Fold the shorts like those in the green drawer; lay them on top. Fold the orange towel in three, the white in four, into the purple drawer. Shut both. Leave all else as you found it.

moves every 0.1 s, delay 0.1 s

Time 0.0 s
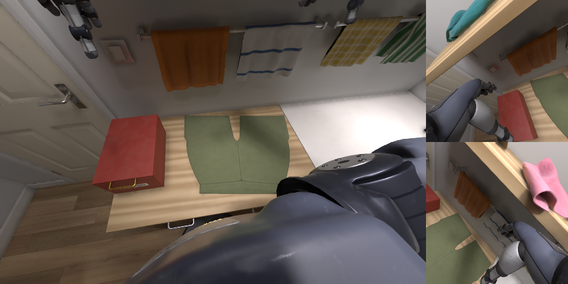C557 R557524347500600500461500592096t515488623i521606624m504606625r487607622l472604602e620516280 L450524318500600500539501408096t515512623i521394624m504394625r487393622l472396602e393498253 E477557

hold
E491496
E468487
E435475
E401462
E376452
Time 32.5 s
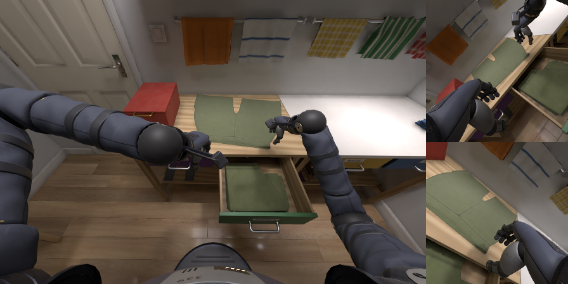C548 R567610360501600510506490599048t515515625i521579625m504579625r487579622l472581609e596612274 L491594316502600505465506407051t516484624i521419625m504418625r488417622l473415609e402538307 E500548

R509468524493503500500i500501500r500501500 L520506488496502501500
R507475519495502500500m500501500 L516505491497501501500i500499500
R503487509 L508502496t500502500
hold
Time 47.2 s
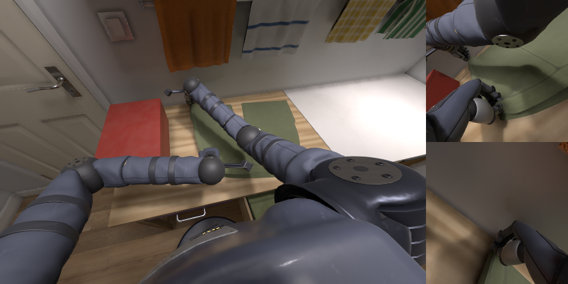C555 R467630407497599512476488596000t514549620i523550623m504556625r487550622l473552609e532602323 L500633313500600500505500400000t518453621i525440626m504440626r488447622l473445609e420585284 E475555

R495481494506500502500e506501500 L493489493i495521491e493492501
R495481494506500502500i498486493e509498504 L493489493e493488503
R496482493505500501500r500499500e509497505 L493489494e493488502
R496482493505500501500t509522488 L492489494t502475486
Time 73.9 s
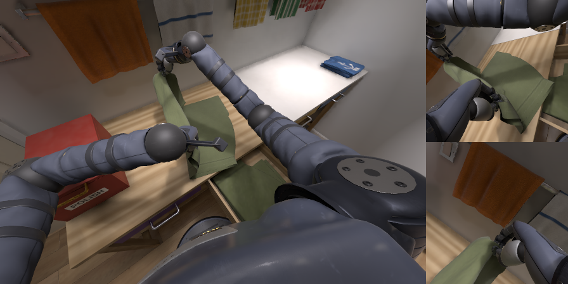C555 R448581394464592517437463568000t516547621i519562626m504558625r487553622l473555609e540587334 L482604314499600500495500400000t513442617i523443626m503449624r488451622l473449609e403576279 E475555

R488505493 L494500497500499500500e492491498
R488507493 L494501497500498500500m502507497e493494498
R488507494 L494501497
R489506494 L494501496500499500500
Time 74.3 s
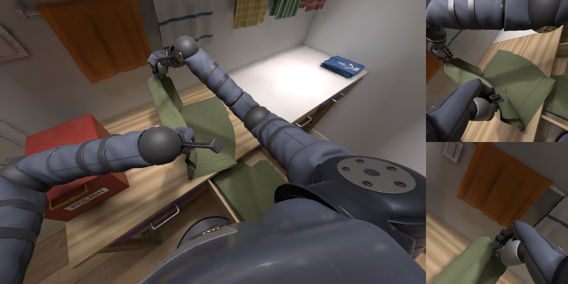C555 R443584391464592517437463568000t516547621i519562626m504558625r487553622l473555609e537588333 L479604312500600500497500400000t513442617i523443626m503449624r488452622l473449609e399573278 E475555

R489505493 L495501496
R494503496 L497501498
R498501498
L500500500500499500500
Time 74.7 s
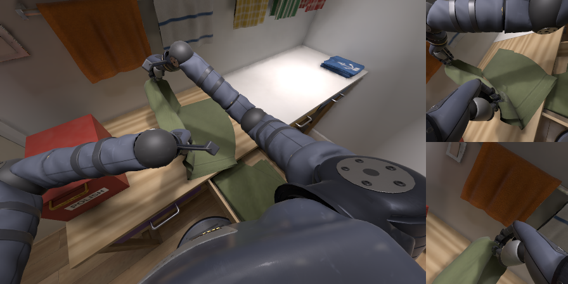C555 R439586389464592517437463568000t516547621i519562626m504558625r487553622l473555609e534589332 L477604311500600500497500400000t513442617i523443626m503449624r488452622l473449609e398573277 E475555

hold
hold
hold
hold
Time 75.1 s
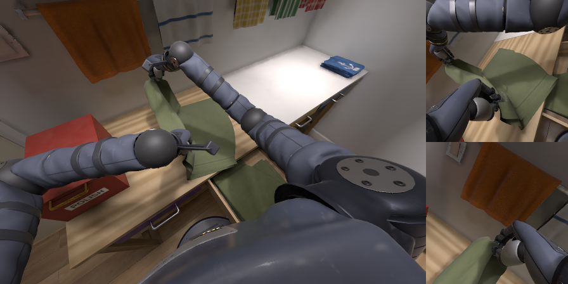C555 R439586389464592517437463568000t516547621i519562626m504558625r487553622l473555609e534589332 L477604311500600500498500400000t513442617i523443626m503449624r488452622l473449609e398573277 E475555

hold
hold
hold
hold
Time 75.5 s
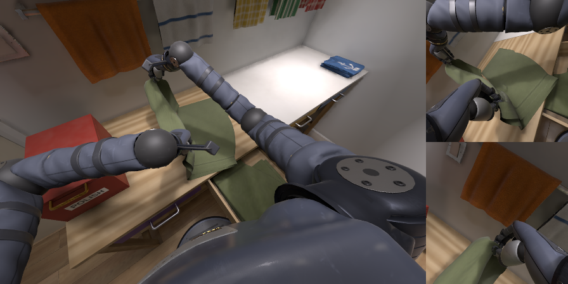C555 R439586389464592517437463568000t516547621i519562626m504558625r487553622l473555609e534589332 L477604311500600500498500400000t513442617i523443626m503449624r488452622l473449609e398573277 E475555

hold
hold
hold
hold
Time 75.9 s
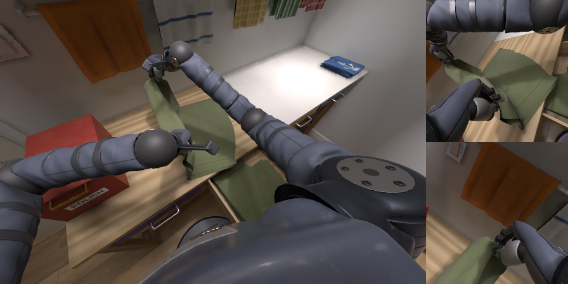C555 R439586389464592517437463568000t516547621i519562626m504558625r487553622l473555609e534589332 L477604311500600500498500400000t513442617i523443626m503449624r488452622l473449609e398573277 E475555

hold
hold
hold
hold
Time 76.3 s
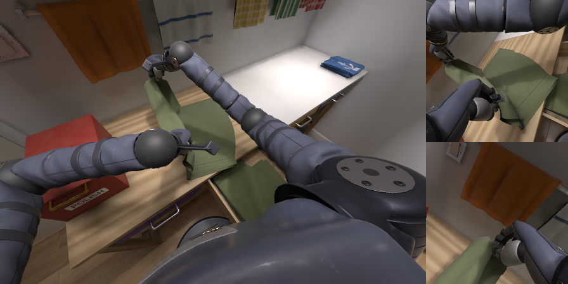C555 R439586389464592517437463568000t516547621i519562626m504558625r487553622l473555609e534589332 L477604311500600500498500400000t513442617i523443626m503449624r488452622l473449609e398573277 E475555

hold
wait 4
R506504504 L505503502500501500500
R513509508499500500500 L510506504500503501500
R517512510498501501500 L512508505500503501500
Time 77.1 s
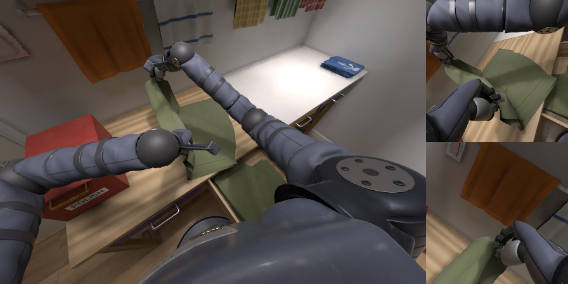C555 R440586390464592517437463568000t516547621i519562626m504558625r487553622l473555609e535589332 L478605312500600500498500400000t513442617i523443626m503449624r488452622l473449609e398573277 E475555

R517513510498501501500 L512508505500503501500
R515512509498500501500 L512508505500503501500
R514511509 L512508505500503500500
R515512508498500500500 L511508505500503500500
